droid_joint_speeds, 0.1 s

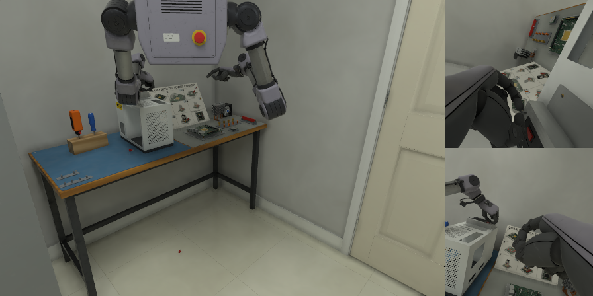R joints -7 21 136 62 -65 -6, 418 -141 1110, 13 60 -79, 75 46 47, 0, tips 33 78 95, 26 110 121, 5 40 64, -11 38 58, -27 36 55. L joints 24 6 95 30 -74 -70, 637 257 1039, 50 19 -84, -45 89 -6, 0, tips 15 -35 109, 21 -53 110, 5 -44 70, -11 -40 63, -27 -38 56. Torso joints 581. Base. Camera -1043 -34 1353, 92 -9 -38, -10 -100 1

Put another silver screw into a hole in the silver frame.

[0.00, 0.00, 0.00, 0.00, 0.00, 0.00, 1.00, 0.000, 0.000, 0.000, 0.000, 0.000, 0.000, 0.000, 0.000, 0.000, 0.000, 0.000, 0.000, 0.000, 0.000, 0.000, 0.00, 0.00, 0.00, 0.00, 0.00, 0.00, 1.00, 0.000, 0.000, 0.000, 0.000, 0.000, 0.000, 0.000, 0.000, 0.000, 0.000, 0.000, 0.000, 0.000, 0.000, 0.000, 0.000, 0.000, 0.000, 0.00]
